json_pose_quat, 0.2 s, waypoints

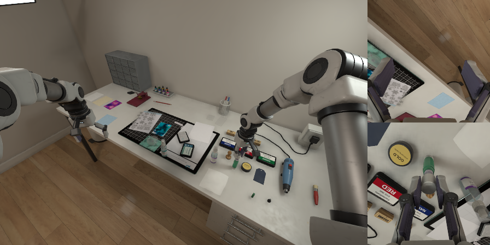R 545 -403 866, 0 0 -100, 0 100 0, 22. L 679 248 1002, 0 0 -100, 0 100 0, 96. Camera 140 -21 1476, 75 -18 -64, -24 -97 0
{"right": {"position": [0.545, -0.403, 0.866], "rotation": [0.000, -0.001, -1.000, 0.001], "gripper": 0.022}, "left": {"position": [0.679, 0.248, 1.002], "rotation": [0.001, 0.000, -1.000, -0.001], "gripper": 0.096}}

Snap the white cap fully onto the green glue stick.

{"right": {"position": [0.547, -0.403, 0.860], "rotation": [-0.001, -0.001, -1.000, -0.007], "gripper": 0.000}, "left": {"position": [0.680, 0.247, 1.002], "rotation": [0.000, 0.000, -1.000, 0.000]}}
